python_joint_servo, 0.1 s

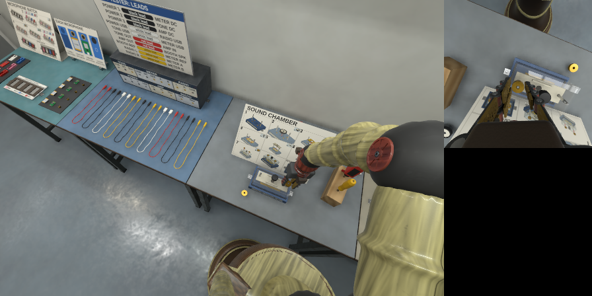R joints -22 9 46 102 -1 23 166, 444 166 116, 0 -1 -100, -59 81 0, 33. Torso joints 314. Base. Camera 29 234 987, 38 29 -88, 61 -79 0
arm.servo_j([-0.382, 0.162, 0.798, 1.782, -0.010, 0.401, 2.899])
arm.gripper.move(0.033)
torso.move(0.314)
base.move(0.000, 0.000, 0.000)

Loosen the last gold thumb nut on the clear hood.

arm.servo_j([-0.381, 0.162, 0.798, 1.783, -0.009, 0.401, 2.896])
arm.gripper.move(0.023)
